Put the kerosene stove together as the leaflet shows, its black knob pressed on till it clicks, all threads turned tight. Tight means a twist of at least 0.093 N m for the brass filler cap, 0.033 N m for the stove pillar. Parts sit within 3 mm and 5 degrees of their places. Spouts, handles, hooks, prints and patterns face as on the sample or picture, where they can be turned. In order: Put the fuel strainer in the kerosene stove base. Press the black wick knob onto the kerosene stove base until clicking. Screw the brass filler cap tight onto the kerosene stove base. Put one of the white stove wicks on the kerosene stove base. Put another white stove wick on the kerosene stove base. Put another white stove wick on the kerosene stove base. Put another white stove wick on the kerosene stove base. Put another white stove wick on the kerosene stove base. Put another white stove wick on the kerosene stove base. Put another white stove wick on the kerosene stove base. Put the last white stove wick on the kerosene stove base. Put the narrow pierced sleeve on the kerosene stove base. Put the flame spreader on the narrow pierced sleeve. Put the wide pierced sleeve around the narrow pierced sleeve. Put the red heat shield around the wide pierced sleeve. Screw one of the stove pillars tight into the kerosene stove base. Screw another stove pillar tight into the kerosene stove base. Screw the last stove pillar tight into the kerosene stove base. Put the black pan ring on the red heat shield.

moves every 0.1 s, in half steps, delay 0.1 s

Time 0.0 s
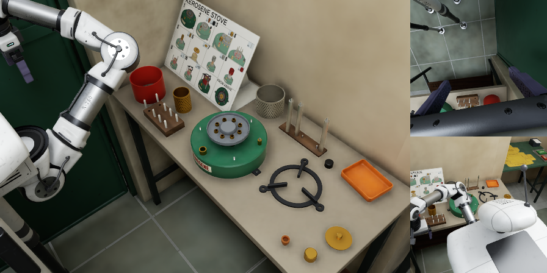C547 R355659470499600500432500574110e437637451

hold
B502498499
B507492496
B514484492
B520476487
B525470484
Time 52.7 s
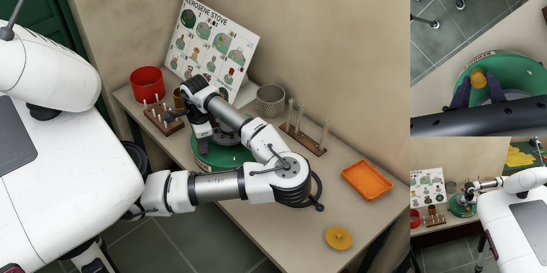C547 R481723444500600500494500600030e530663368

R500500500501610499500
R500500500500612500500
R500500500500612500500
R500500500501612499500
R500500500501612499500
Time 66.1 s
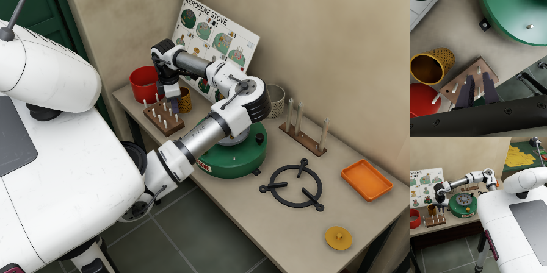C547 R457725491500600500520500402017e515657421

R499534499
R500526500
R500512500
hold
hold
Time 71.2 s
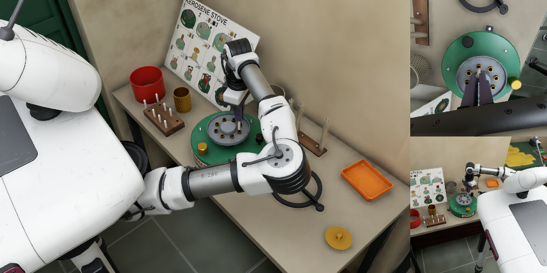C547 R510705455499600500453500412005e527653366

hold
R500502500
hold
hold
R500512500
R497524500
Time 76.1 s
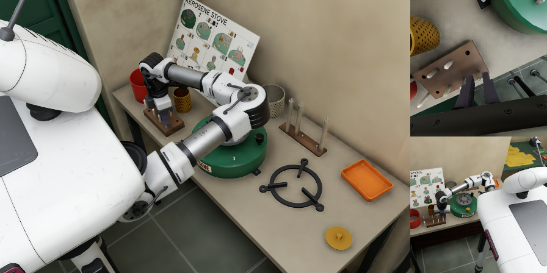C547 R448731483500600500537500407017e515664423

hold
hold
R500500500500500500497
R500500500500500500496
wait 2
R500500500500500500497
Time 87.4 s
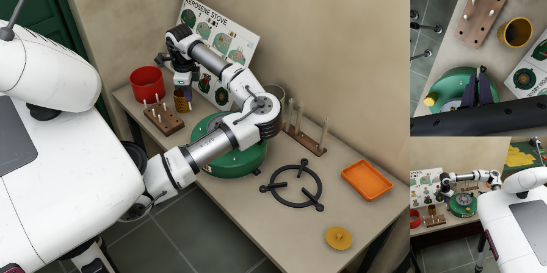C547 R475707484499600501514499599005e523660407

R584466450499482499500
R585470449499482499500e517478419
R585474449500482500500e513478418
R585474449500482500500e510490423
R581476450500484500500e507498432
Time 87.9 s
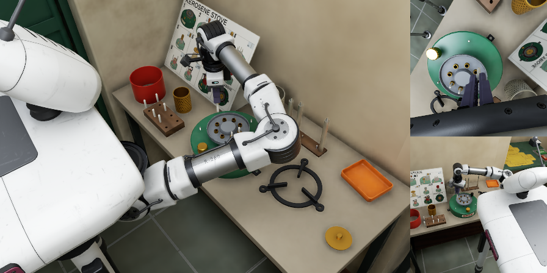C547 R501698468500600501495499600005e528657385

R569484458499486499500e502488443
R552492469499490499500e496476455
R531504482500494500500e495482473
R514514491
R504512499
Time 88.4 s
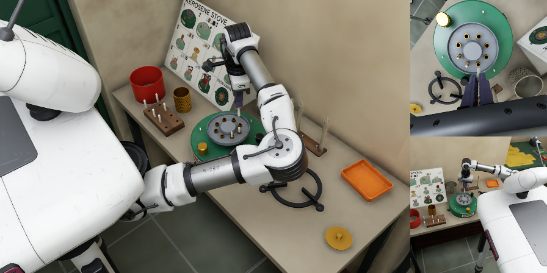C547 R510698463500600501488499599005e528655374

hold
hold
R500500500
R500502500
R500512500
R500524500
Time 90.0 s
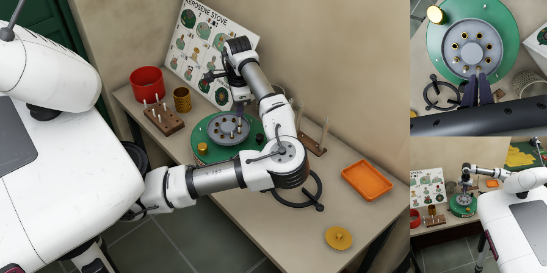C547 R510707463500600501488499599005e529659374

R501534501
R500538500
R500532500
R500520500500500500512
R500508500
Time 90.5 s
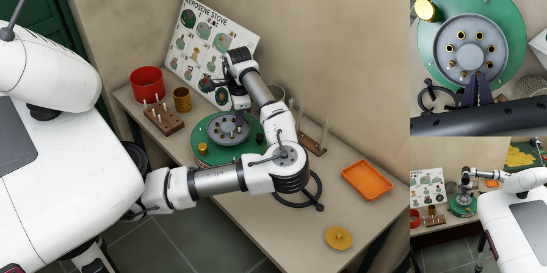C547 R511716463500600501488499599005e530663374

hold
hold
hold
hold
R500488500
R499476501
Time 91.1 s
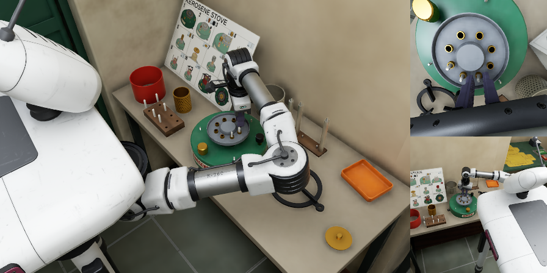C547 R511715463500600501488499599017e530663373

R490468504500498500500
R478466509500494500500
R455482518500490500500
R435500527500486500500
R419510535500482500500
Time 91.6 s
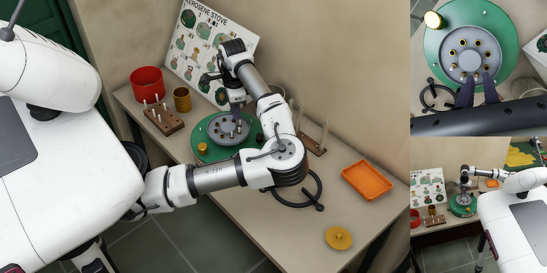C547 R503709466500600501483499599017e529659380

R409514537500480500500
R405516539500480500500
R405516539500480500500
R406514540499478501500
R406514540499478501500
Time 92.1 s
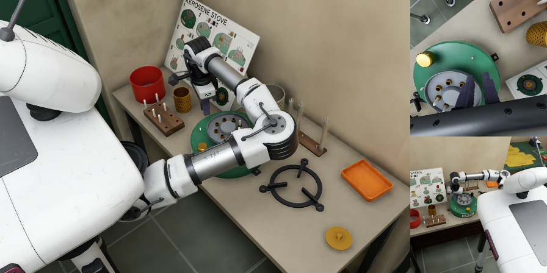C547 R479713476500600500465500594017e525659400

R406514540500480500500
R406514537501480501500
R407514539501480501500
R410514538500480500500
R423516531500482500500
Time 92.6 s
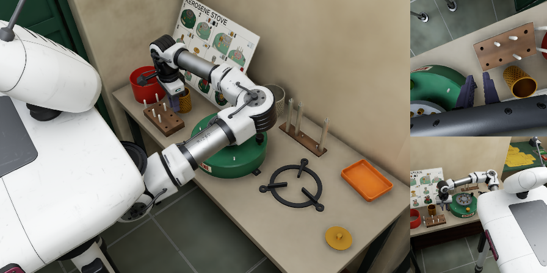C547 R453717486500600500447500585017e515660423

R441516524501486501500
R466520515501492501500
R485522507
R496514501
hold
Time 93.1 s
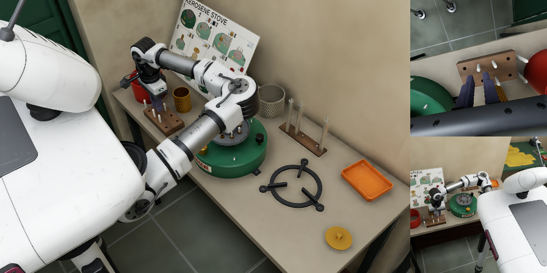C547 R442722491500600500440500580017e510663430

hold
R500500500
R500502500
R500510500
R500518500
R500530500
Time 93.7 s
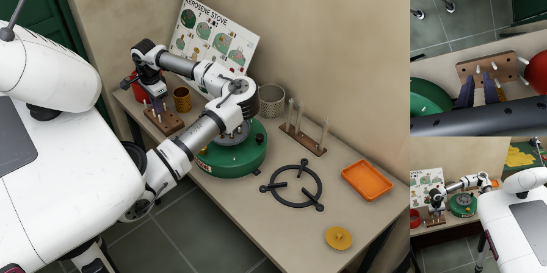C547 R442723491499600500440499580017e510664430

R500538500
R500534500
R500524500
R500512500
hold
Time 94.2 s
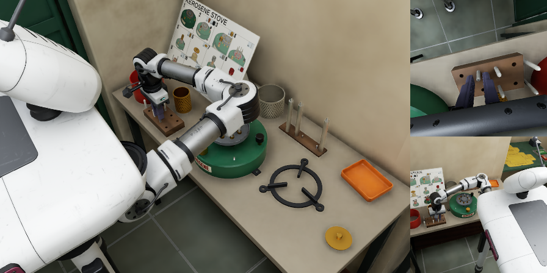C547 R442731491500600500440500580017e510667431

hold
R500500500500500500497
R500500500500500500496
hold
hold
R500500500500500500497
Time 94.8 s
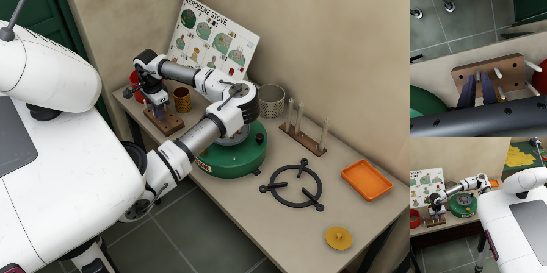C547 R442732491500600500440499580010e510667431

hold
R500500500500500500497
hold
hold
hold
R500488500
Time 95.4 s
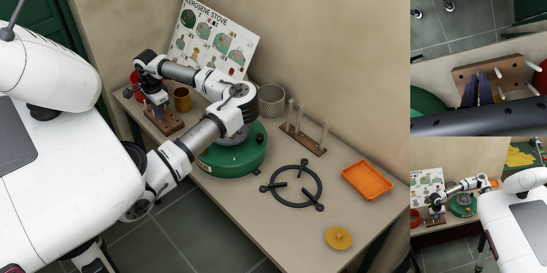C547 R442732491500600500440499580005e510667431

R501474499500500500496
R503452497
R508436494500498500500
R525436483500492500500
R545448468499486499500
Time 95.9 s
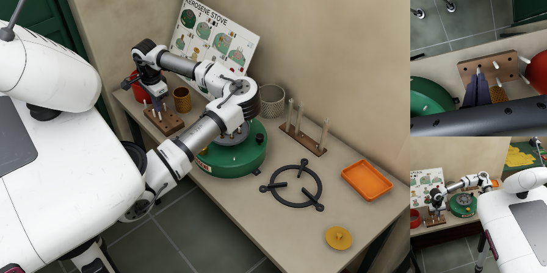C547 R446717488500600501437499578001e512661427

R563458455499482499500
R574464446500480500500
R578468442500478500500
R578468442499478501500
R580468443499478501500
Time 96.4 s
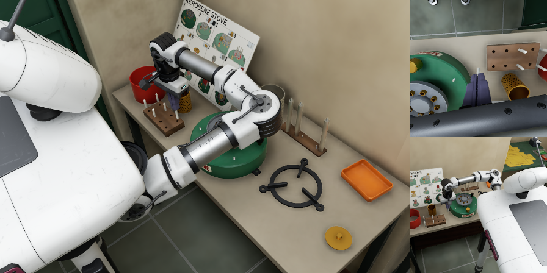C547 R466708473499600501423499564001e523659406

R580468443499478499500
R578468442499478499500
R578468442499478499500e514484405
R578470445499480499500e508480405
R574472446500480500500e500478411
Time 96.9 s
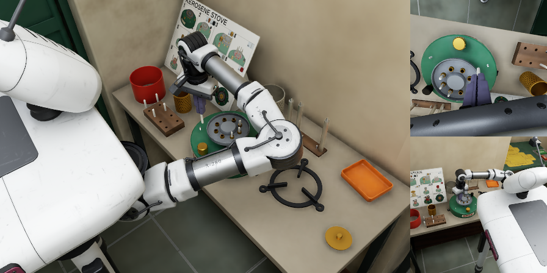C547 R485700459500600501413500549001e528657381

R560480455499482501500e494474425
R546488467499488499500e495484445
R527502481499494499500e498500473
R513512493500496500500
R504512499
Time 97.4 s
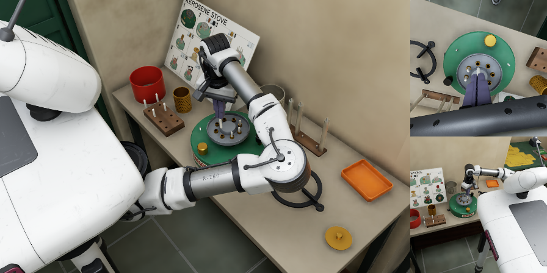C547 R496698451500600500408499539001e528655368

hold
hold
hold
R499512501
R499524501
R499530501
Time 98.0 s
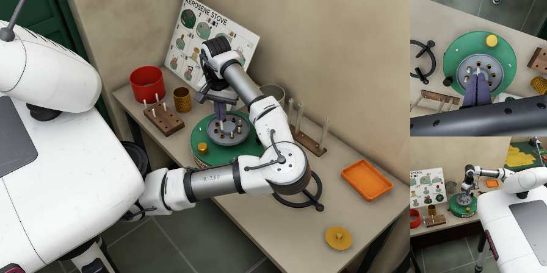C547 R496700452500600500408499539001e528657368

R500530500
R500524500
R500518500
hold
hold
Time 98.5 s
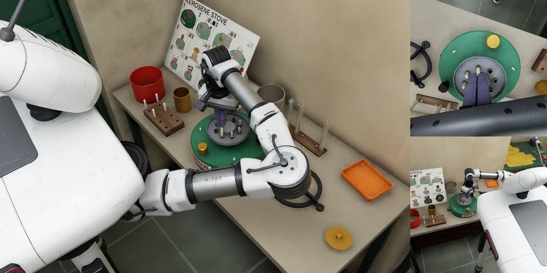C547 R496707452500600500408500539001e529660368

hold
R501512499
R501524499
R501534499
R500538500
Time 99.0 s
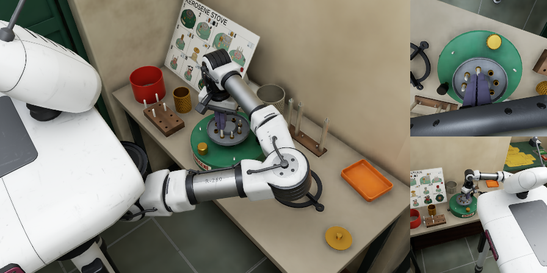C547 R496711451500600500408500539001e529662367

R500532500
R500520500500500500516
hold
R500502500
hold
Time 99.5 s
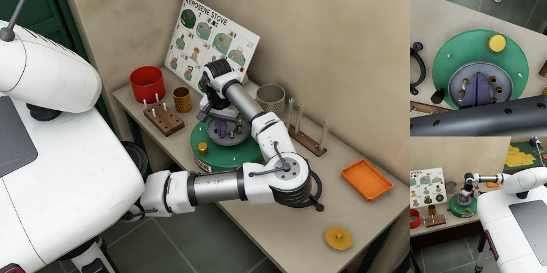C547 R496716451500600500408500539001e530664367

hold
hold
hold
hold
R500488500
R499476501
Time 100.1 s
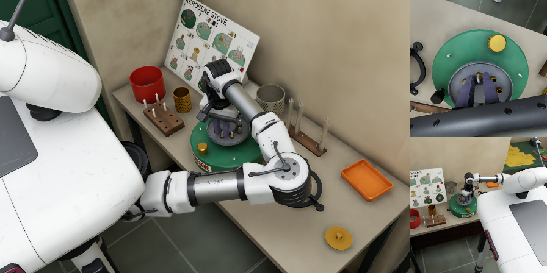C547 R496715451500600500408500539017e530664367

R493468507500502500500
R483466517500504500500
R468480536500510500500
R453498552500516500500
R440508565500518500500
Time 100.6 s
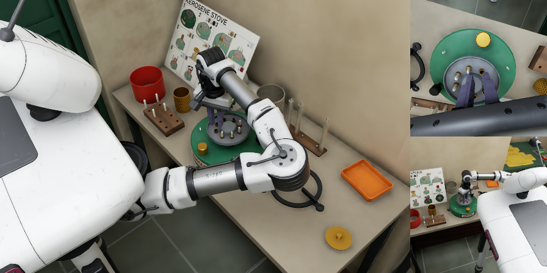C547 R489709459500600500411500546017e529659377

R433510572500520500500
R431510575500520500500
R431512575500520500500
R431510575501520499500
R429510573503520500500
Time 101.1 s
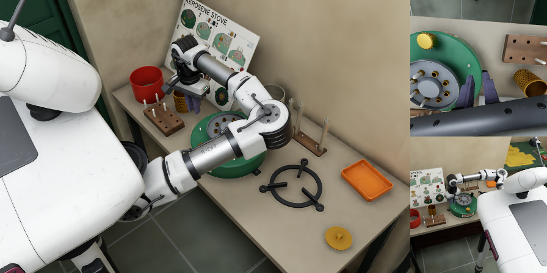C547 R471712479500600500421500562017e523656405

R429510573501522501500
R431512575501522501500
R431512575500520500500
R433510572501518499500
R445510560503516500500
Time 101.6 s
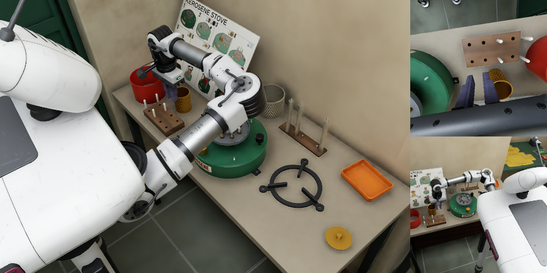C547 R450715500500600500436500577017e509656429

R458514546501514501500
R476518527
R489522512
R497514503
hold
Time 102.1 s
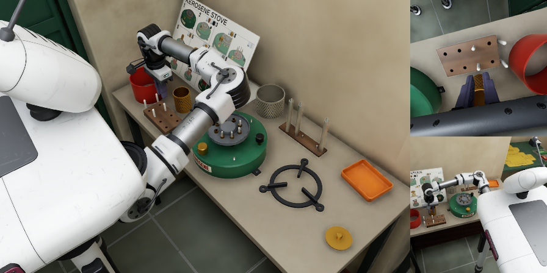C547 R445720506499600500440500580017e504658436

hold
R500512500
R500526500
R501540499
R500546497500502500500
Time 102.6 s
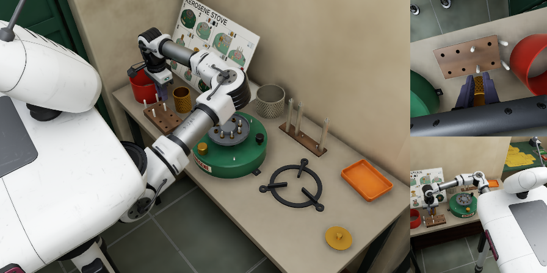C547 R445725505499600500440500580017e504661436

R499540499
R500530500
R500516500
hold
hold
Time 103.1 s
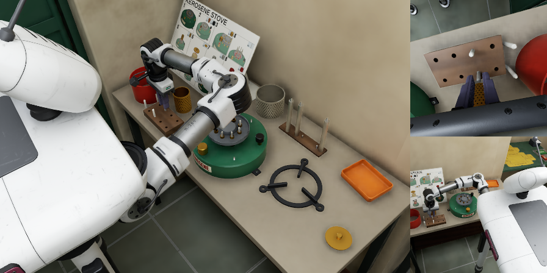C547 R445731505499600500440499580017e505664437

R500500500501500499497
R500500500501500499496
hold
hold
hold
R500500500499500501497
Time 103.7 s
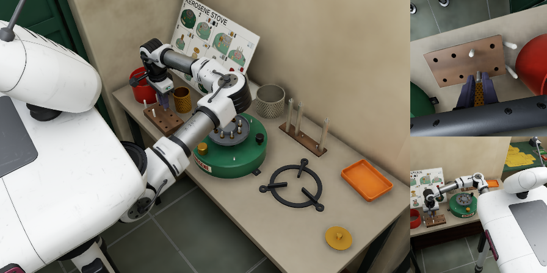C547 R445731505500600501440499580013e505664437

hold
R501500501500500500497
hold
R500500500
hold
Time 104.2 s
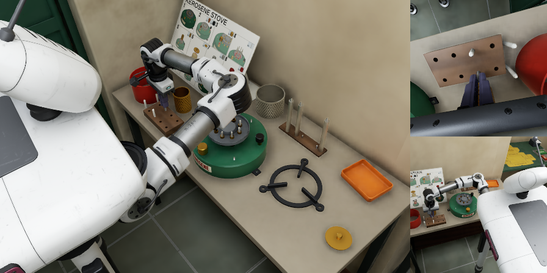C547 R446731505500600500440499580005e505664437

hold
R500488500500500500496
R500472500
R501446499
R506426497
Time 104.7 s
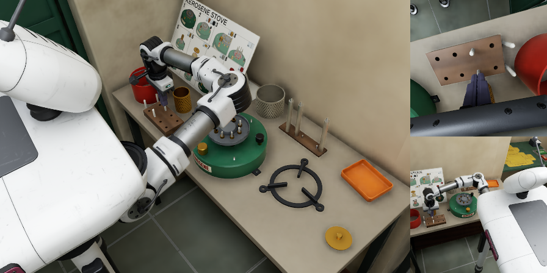C547 R445727505500600501440499580000e505661436

R524424487500498500500
R545434474500496500500
R567452459500494500500
R582466449499492499500
R588472446497492500500
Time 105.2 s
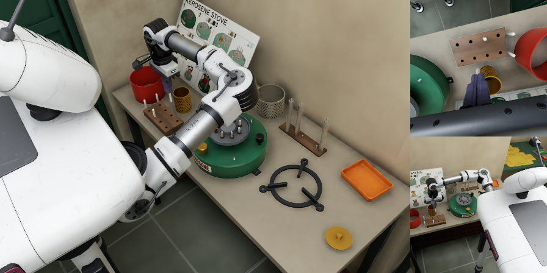C547 R457710498500600501437499578000e513653423

R588474446499494501500
R588474446500494500500
R588474446499492499500
R588474446499492499500e527490420
R587474447500492500500
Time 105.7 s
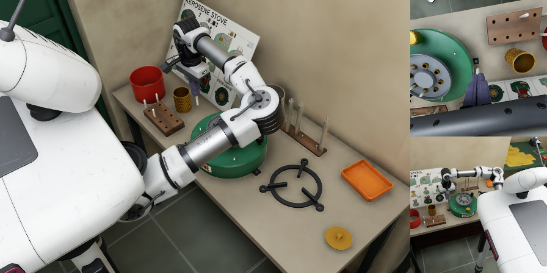C547 R481703484500600501432499573000e523652400

R588474446500494500500
R585476449500494500500
R571480458499494499500
R555488466499496499500
R534502480
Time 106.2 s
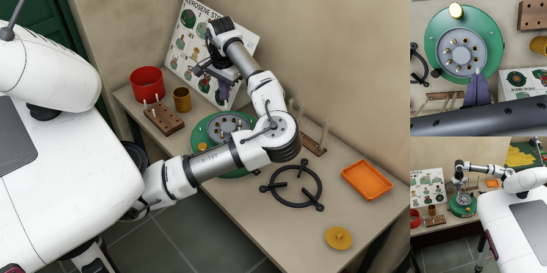C547 R503696471500600501428499569000e527652383

R517514491500498500500
R504512499
hold
hold
R499512499
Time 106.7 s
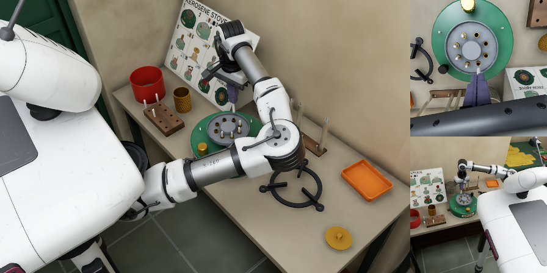C547 R506698469500600501427499568000e527654381

R500526497
R500532497
R500530500
R500524500
R500518500
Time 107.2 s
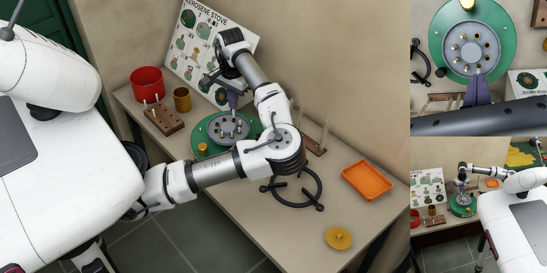C547 R506705468500600501427499568000e528657380

R500510500
hold
hold
R500510500
R501524501
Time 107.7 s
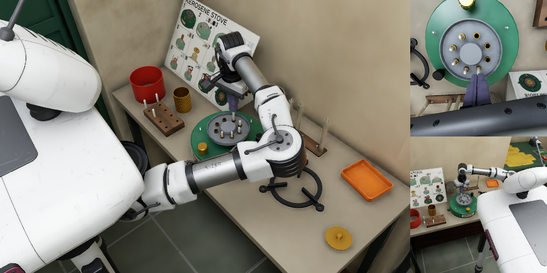C547 R506708468500600501427499568000e529658380

R501534501
R499538501
R499530501
R500520500500500500517
hold
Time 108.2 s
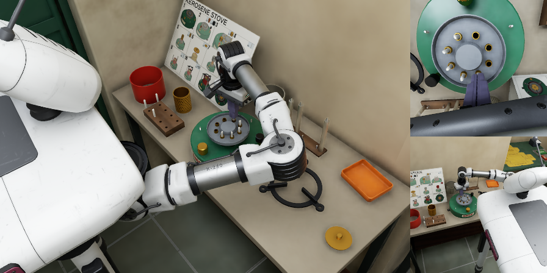C547 R506716469500600501427499568000e530662381

hold
hold
R500500500
hold
hold
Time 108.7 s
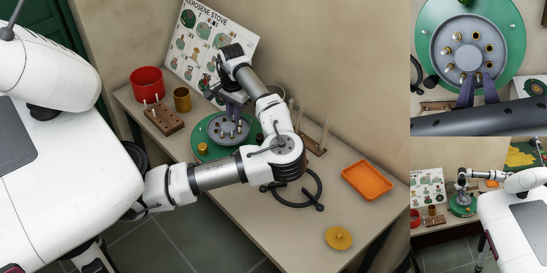C547 R506716469500600501427499568017e530662381

hold
R500488500
R499476501
R490466504
R476466510500502500500
R454482519500504500500
